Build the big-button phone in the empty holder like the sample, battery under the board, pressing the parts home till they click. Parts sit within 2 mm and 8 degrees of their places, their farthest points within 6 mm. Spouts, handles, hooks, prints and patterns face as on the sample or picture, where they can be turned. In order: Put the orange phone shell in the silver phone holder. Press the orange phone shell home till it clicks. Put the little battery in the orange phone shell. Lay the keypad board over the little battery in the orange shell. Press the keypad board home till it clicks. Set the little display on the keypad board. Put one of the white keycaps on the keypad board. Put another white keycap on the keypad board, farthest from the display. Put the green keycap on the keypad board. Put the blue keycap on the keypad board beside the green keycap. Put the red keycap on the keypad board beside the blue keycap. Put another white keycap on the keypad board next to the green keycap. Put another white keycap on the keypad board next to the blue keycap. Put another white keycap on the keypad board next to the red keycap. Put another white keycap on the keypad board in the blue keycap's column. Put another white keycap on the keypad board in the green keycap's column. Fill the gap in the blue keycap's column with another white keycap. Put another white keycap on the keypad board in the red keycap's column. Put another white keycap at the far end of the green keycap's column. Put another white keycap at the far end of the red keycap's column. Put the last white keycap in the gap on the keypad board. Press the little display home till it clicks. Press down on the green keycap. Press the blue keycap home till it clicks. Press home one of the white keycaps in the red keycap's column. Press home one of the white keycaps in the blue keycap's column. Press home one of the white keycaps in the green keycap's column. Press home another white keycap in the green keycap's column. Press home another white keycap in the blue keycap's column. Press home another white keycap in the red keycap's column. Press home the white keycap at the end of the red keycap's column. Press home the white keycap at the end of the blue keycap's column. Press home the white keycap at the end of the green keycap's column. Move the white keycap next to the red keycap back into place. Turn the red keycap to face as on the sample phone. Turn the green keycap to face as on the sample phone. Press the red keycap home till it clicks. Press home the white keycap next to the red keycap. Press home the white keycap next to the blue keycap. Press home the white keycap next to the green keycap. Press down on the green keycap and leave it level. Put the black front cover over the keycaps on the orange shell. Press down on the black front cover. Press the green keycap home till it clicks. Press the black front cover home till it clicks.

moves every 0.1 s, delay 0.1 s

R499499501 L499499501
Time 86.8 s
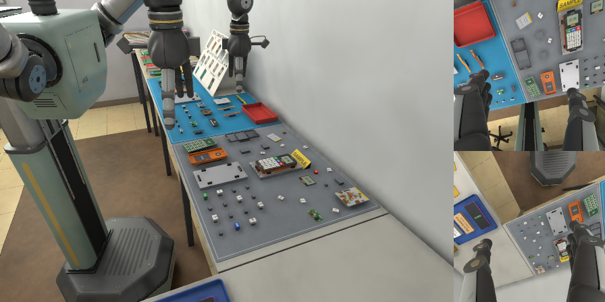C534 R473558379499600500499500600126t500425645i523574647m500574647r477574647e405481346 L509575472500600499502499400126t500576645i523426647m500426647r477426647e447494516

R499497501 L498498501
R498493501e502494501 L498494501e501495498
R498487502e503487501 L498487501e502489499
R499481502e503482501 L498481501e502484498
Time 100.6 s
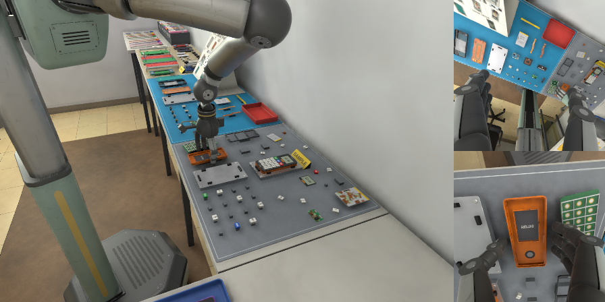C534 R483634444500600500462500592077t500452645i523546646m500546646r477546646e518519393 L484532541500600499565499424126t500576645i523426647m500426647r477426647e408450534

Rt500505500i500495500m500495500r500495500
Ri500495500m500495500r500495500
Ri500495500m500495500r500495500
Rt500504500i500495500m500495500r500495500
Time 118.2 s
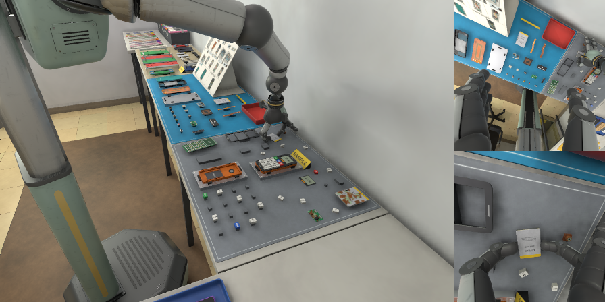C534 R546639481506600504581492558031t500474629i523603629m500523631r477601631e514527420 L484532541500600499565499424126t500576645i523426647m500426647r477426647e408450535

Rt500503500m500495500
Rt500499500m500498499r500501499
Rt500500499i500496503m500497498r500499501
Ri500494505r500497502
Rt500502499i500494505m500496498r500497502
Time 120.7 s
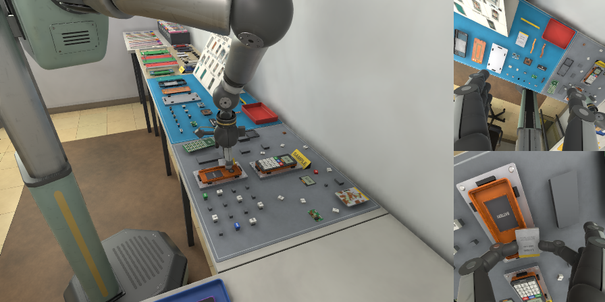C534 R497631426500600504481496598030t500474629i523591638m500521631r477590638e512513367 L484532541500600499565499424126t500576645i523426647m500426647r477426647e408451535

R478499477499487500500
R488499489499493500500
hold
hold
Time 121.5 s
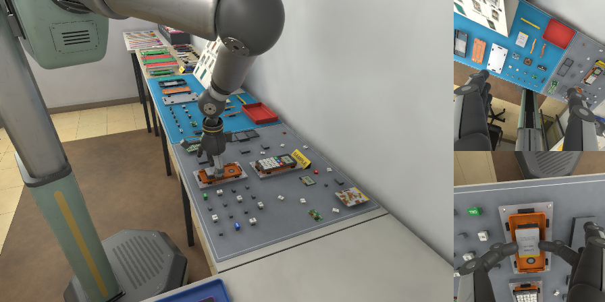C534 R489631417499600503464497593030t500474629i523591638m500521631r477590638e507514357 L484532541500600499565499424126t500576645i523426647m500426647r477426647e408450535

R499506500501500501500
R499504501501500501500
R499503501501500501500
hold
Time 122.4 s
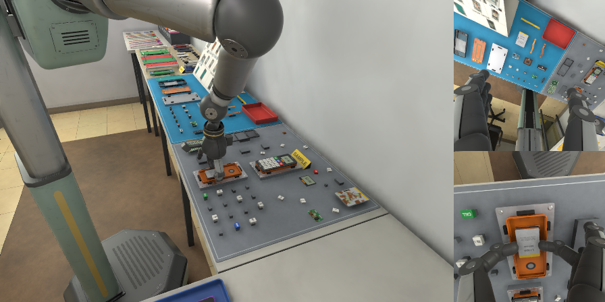C534 R489634418497600504464495593030t500474629i523591638m500521631r477590638e507515357 L484532541500600499565499424126t500576645i523426647m500426647r477426647e408450535

hold
Rt500501500m500498499
Rt500500499m500499500
Rt500499500m500501500
hold
Rt500498501m500502500
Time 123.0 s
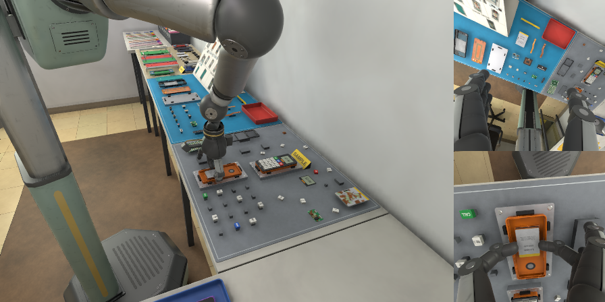C534 R489634418497600504464495593030t500474628i523591638m500521631r477590638e507515357 L484532541500600499565499424126t500576645i523426647m500426647r477426647e408450535

Rm500502500
Rt500495501m500504500
Rt500494500
Rt500494501
R499500499t500494501
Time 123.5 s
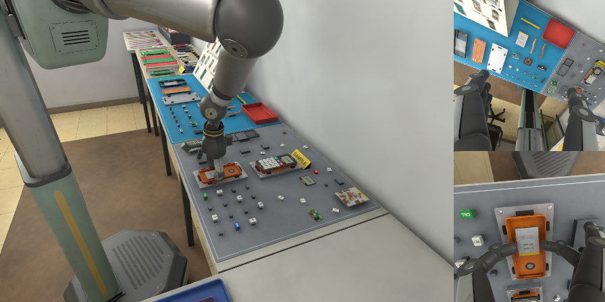C534 R489634418497600504464495593036t500472628i523591638m500525631r477590638e507515357 L484532541500600499565499424126t500576645i523426647m500426647r477426647e408450535

hold
hold
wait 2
R498498501
R498493502t500498502
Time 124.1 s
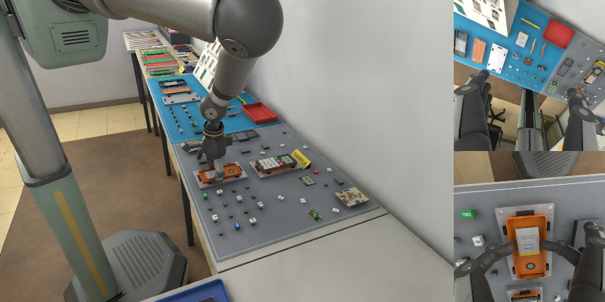C534 R489634418497600504464495593041t500468628i523591638m500526631r477590638e507515357 L484532541500600499565499424126t500576645i523426647m500426647r477426647e408450535

R497489506499500499500t500500501i500501500r500501500
R495489513497500498500t500503500i500506496m500501500r500506496
R493492515497500497500t500505500i500508494r500508495
R494496512498500498500i500507494r500508494
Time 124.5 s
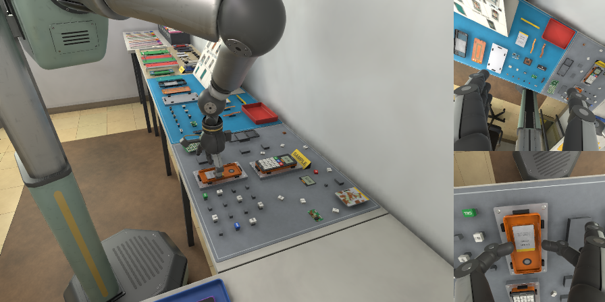C534 R488631420498600502463497593042t500467629i523594637m500526631r477593637e509515361 L484531540500600499565499424126t500576645i523426647m500426647r477426647e408450535

R496498507499500499500i500506495r500506495
R498499502
Ri500502498m500500499r500504496
Rr500504496
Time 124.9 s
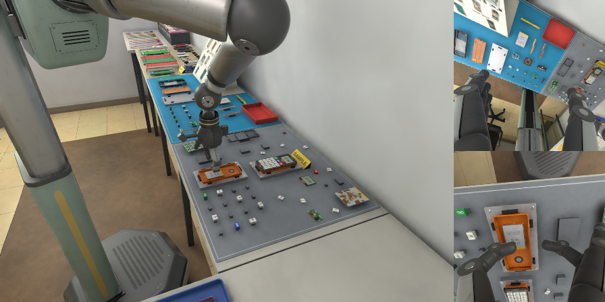C534 R486630424500600500463500593039t500471629i523602630m500527631r477598633e511516366 L484532541500600499565499424126t500576645i523426647m500426647r477426647e408450535

Ri500501499
R498499502500498500500t500503499m500496500
R497499504500496500500t500505499m500495500
R495499510500488500500t500505500m500495500
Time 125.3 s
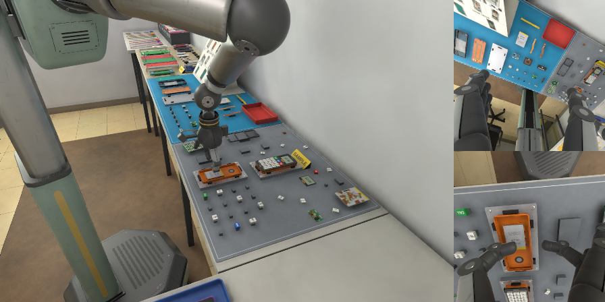C534 R486630424500600500462500593037t500471629i523603629m500526630r477598633e511516366 L484531541500600499565499424126t500576645i523426647m500426647r477426647e408450535

R492499519500476500500m500495500e510501528
R488499528499465499500t500503500
R485499534499457499500t500503500
R484499538500453500500t500503499
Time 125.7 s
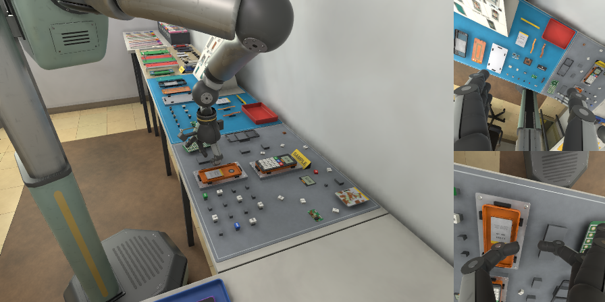C534 R483630431500600500434500575026t500476629i523603629m500520630r477598633e515517377 L484531540500600499565499424126t500576645i523426647m500426647r477426647e408451535

R484499538500452500500t500504498i500498502m500492497r500503497e507501552
R483499537500451500500t500500499i500499500m500500501r500504496
R483499537500452500500t500501499i500499500m500498499
R484501535500455500500t500500501i500501499m500503501r500504496
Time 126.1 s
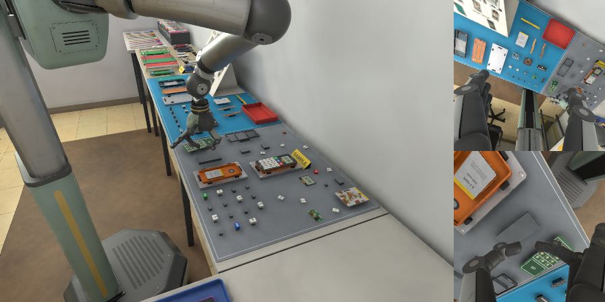C534 R477630448500600500401500511019t500479628i523602630m500516629r477597634e518519400 L484532541500600499565499424126t500576645i523426647m500426647r477426647e408450534

R487505531500461499500e495501543
R490507522500471499500
R494506512500484500500
R496504505500493500500
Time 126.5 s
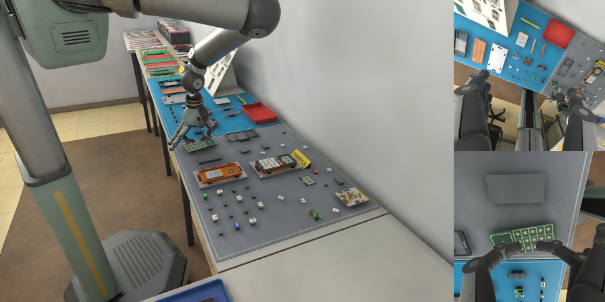C534 R472632461500600500411500454022t500479629i523603629m500518630r477597634e516519418 L484532541500600499565499424126t500576645i523426647m500426647r477426647e408450534

R498502501501498500500r500504497
R499500499
hold
Rr500504496
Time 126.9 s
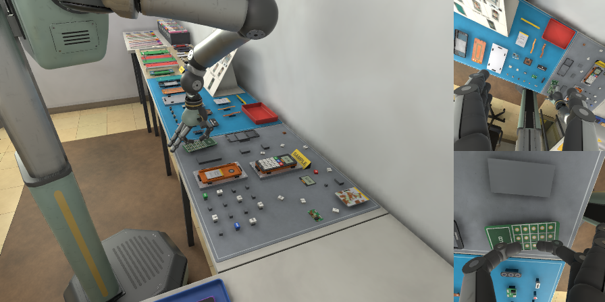C534 R471633462500600500414500449022t500479629i523603629m500518630r477599633e516520419 L484531541500600499565499424126t500576645i523426647m500426647r477426647e408450535

R500501500
R502506500r500504497
R502508499500499500500r500503498
R500507499r500503497
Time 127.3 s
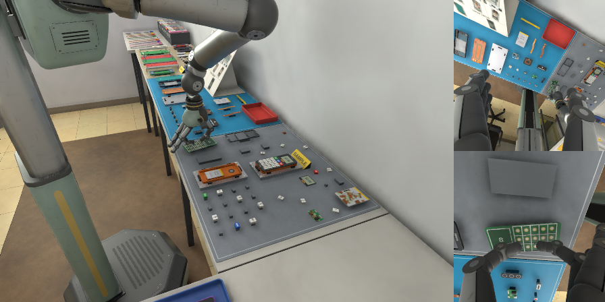C534 R472635462500600500414500449022t500479629i523603629m500518630r477601631e516521418 L484532541500600499565499424126t500576645i523426647m500426647r477426647e408450534

R499504500
Rr500502498
Rm500501501
hold
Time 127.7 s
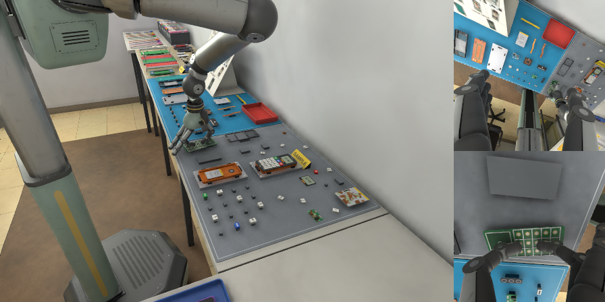C534 R472636462500600500414500448022t500479629i523603629m500518630r477600631e515522418 L484531541500600499565499424126t500576645i523426647m500426647r477426647e408450534

hold
Rt500503501m500497501r500502498
Rt500505501m500496501
Rt500505500
Rt500504500m500495500
Rt500503500
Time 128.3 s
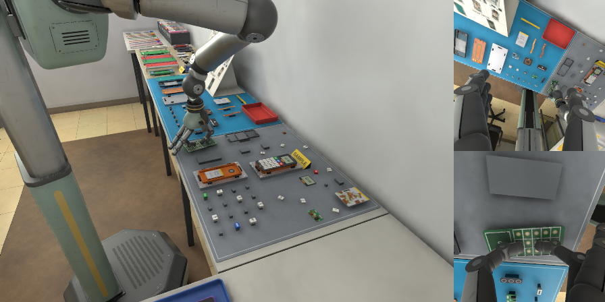C534 R472636462500600500414500448015t500483629i523603629m500515630r477600631e515522418 L484532541500600499565499424126t500576645i523426647m500426647r477426647e408450534

Rt500498500m500495500
Rm500495500
Rt500500499i500499501m500498499r500502498
Rt500503499i500494505m500497498r500499501
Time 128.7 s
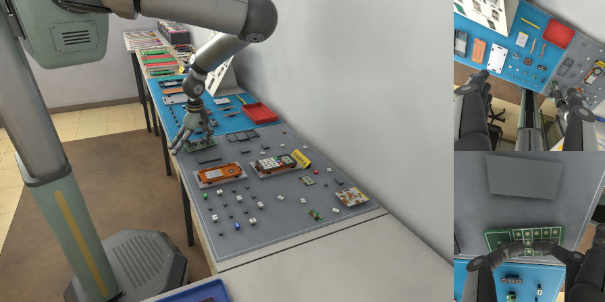C534 R472637462500600500414500448010t500483629i523603629m500511631r477600631e515522418 L484532541500600499565499424126t500576645i523426647m500426647r477426647e408450534

Rm500498498r500497503
Rt500504499i500494505m500496498r500496503
R499500499i500494505r500496503
Ri500494505m500496498r500497503
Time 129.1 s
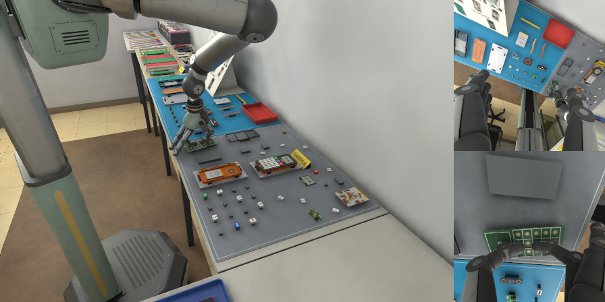C534 R472637462500600500414500448010t500484629i523597634m500511630r477597634e515522419 L484532541500600499565499424126t500576645i523426647m500426647r477426647e408450534

Ri500495504r500495503
Ri500499501r500497502
R499498499i500501499r500500499
R499495499
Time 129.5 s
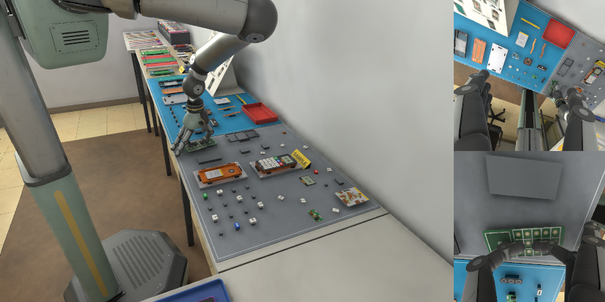C534 R472637462500600500414500448010t500484629i523592638m500511630r477590640e515522418 L484532541500600499565499424126t500576645i523426647m500426647r477426647e408450534

R501490496500501500500
R504486488
R511487474500503500500
R519493456500505500500
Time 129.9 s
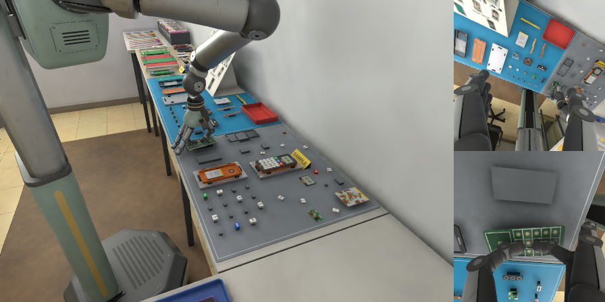C534 R473633460500600500414500449010t500484629i523590639m500511631r477589640e517520415 L484532541500600499565499424126t500576645i523426647m500426647r477426647e408450534

R524498443500506500500e501496428
R527499437500506499500e494496417
R526499439500506499500e485496418
R523499445500506500500e479494427
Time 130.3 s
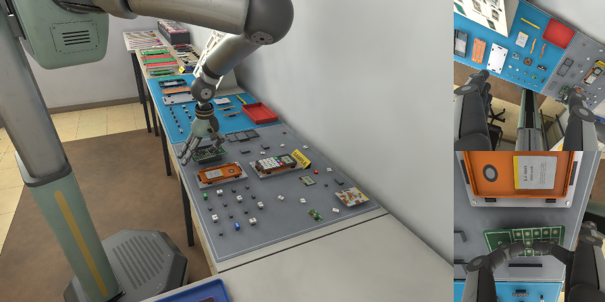C534 R483631437500600500410500456010t500484629i523590639m500511631r477589640e517517385 L484532541500600499565499424126t500576645i523426647m500426647r477426647e408450535

R518499458499505500500
R510499477
R504499491500501499500
hold
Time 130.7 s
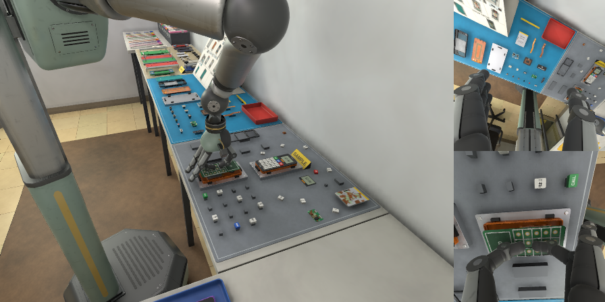C534 R491631419500600500407500462010t500484629i523590639m500511631r477589640e510514361 L484531540500600499565499424126t500576645i523426647m500426647r477426647e408451535

hold
hold
hold
R499502500
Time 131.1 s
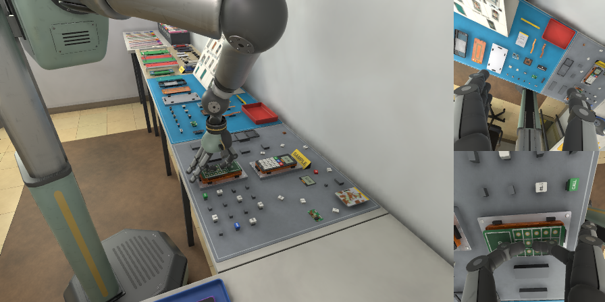C534 R492631418500600500407500463010t500484629i523590639m500511631r477589640e509514360 L484532541500600499565499424126t500576645i523426647m500426647r477426647e408451534

R499504500
R499504501
R498504501501500500500
hold
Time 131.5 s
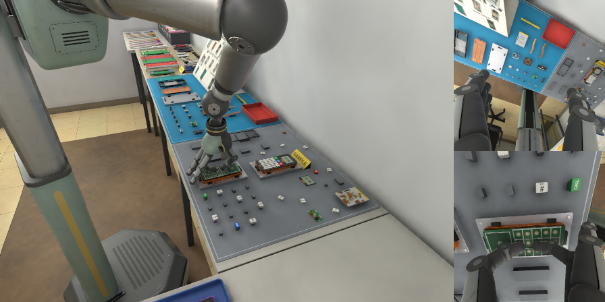C534 R492633418500600500407500463010t500484629i523590639m500511631r477589640e509515361 L484531541500600499565499424126t500576645i523426647m500426647r477426647e408451534

R498501499
hold
hold
hold
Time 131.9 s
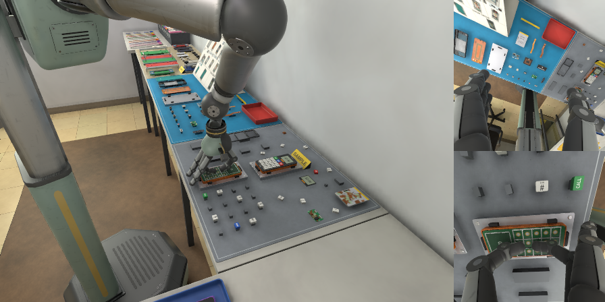C534 R492634418500600501407501463010t500484629i523590639m500511631r477589640e509515361 L484532541500600499565499424126t500576645i523426647m500426647r477426647e408451534

Rt500501499i500502499m500498499r500502498
Rt500499500i500501500m500499500r500501500
Rm500501500
R499499500t500499500
Rt500498500m500502500
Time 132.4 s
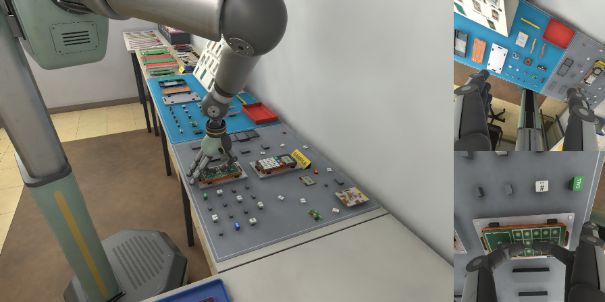C534 R492634418500600501407500463010t500484629i523590639m500511631r477589640e509515361 L484532541500600499565499424126t500576645i523426647m500426647r477426647e408451534

Rm500502500
Rt500495500m500505500
Rt500496500
Rt500496500
Rm500503500
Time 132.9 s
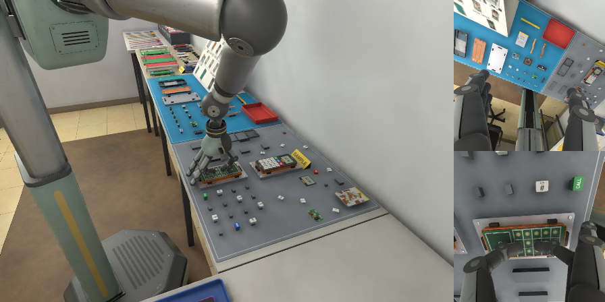C534 R492634418500600501407500463017t500480629i523589640m500515630r477590640e509515361 L484532541500600499565499424126t500576645i523426647m500426647r477426647e408451534

Rm500502501
Rt500498501m500502501
Rm500502501
hold
R499497500m500503501
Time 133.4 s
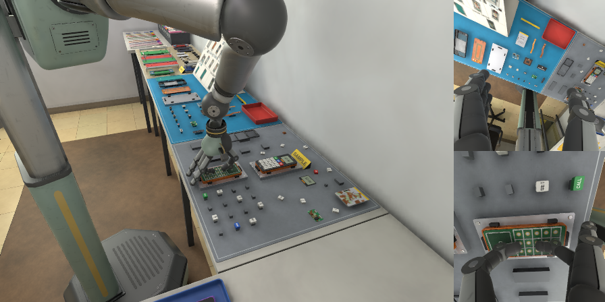C534 R492634418500600501407501463021t500478629i523589640m500516630r477590640e509515361 L484532541500600499565499424126t500576645i523426647m500426647r477426647e408451534

R499494500
R498489500t500501500i500505496m500501500r500505497
R498483500499500500500t500502500i500509493r500509494
R499481500i500507495r500509493
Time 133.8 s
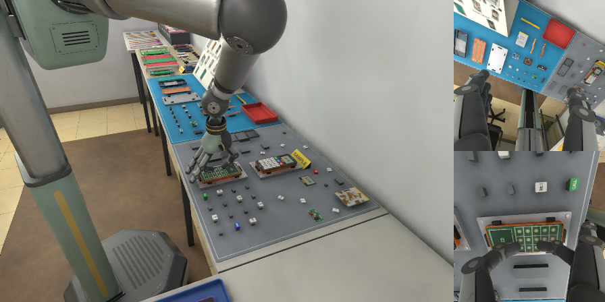C534 R492631418500600501407500463023t500478629i523590639m500519631r477592638e509514359 L484532541500600499565499424126t500576645i523426647m500426647r477426647e408451534

R498485500t500502500i500506495r500507494
R498491500i500509492
hold
Ri500508493
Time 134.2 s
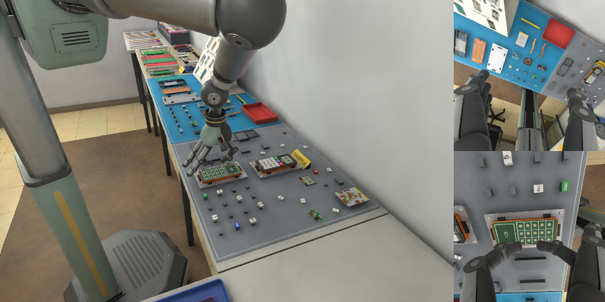C534 R492625418500600500407500463021t500480629i523596635m500519631r477597634e508512358 L484531541500600499565499424126t500576645i523426647m500426647r477426647e408451534

R499499500i500507494r500506494
Ri500507494
Ri500504496r500506494
Ri500501499r500504496
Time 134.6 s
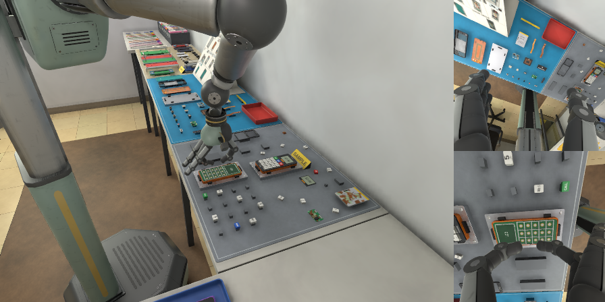C534 R492625418500600500407500463021t500480629i523602629m500519631r477598633e508512358 L484532541500600499565499424126t500576645i523426647m500426647r477426647e408451534

Rt500504502i500496504m500499502r500500501
Rt500515507i500479515m500497511r500485510
Rt500533509i500442527m500493520r500448524
Rt500546503i500422523m500493520r500422521
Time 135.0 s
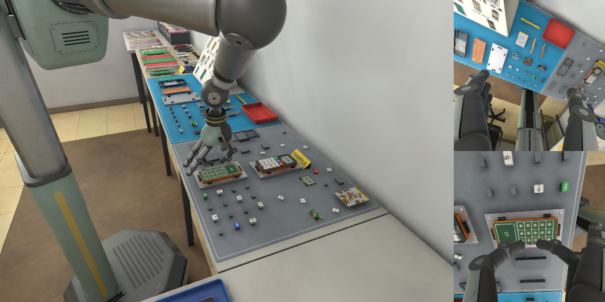C534 R492625418500600500407500463014t500487635i523590639m500518639r477590639e508512358 L484532541500600499565499424126t500576645i523426647m500426647r477426647e408451534

Rt500548492i500429511m500492512
hold
Rt500526485m500489500
Rt500514490i500492498m500490499r500494499
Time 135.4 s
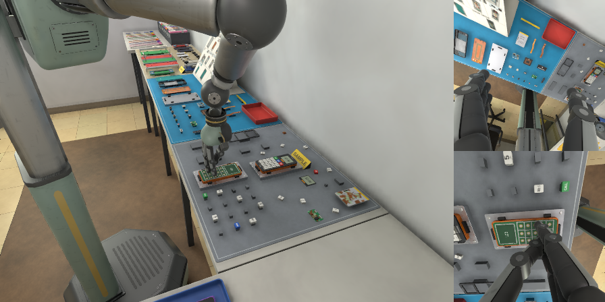C534 R492625418500600500407500463000t500521643i523514657m500531658r477520657e508512358 L484532541500600499565499424126t500576645i523426647m500426647r477426647e408451534

Rt500504495i500492492m500475491r500485491
Rt500490501i500495475m500473475r500490475
Rt500480502i500499460m500480458r500494459
Rt500481502i500508463m500485458r500507462
